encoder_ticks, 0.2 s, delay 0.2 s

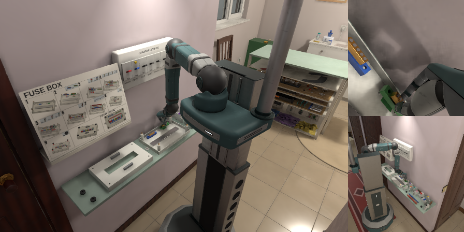R joints 103 78 103 -44 -29, -65 -510 47, -31 -7 -95, 18 -98 1, 0, tips 16 37 124, 16 56 125, 7 45 63. Torso joints 888. Base. Camera 630 508 936, -50 -66 -56, -80 59 3
3215,2932,3224,1549,1712,0,16,37,124,16,56,125,7,45,63,888,0,0,2048

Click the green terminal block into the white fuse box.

3213,2940,3218,1546,1712,1,19,56,117,19,38,117,6,45,62,888,0,0,2048
